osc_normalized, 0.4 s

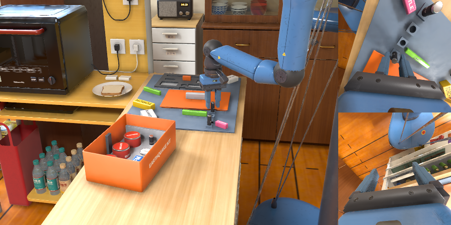R 145 -218 120, 0 0 -100, 0 100 0, 94. L 382 102 49, 0 0 -100, 80 60 -1, 28. Base. Camera -119 1525 707, 40 -82 -42, -90 -43 -3

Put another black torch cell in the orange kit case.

[0.000, 0.000, 0.000, 0.000, 0.000, 0.000, -1.00, 0.000, -0.001, -0.002, -0.002, -0.014, 0.000, 0.87, 0.000, 0.000, 0.000]
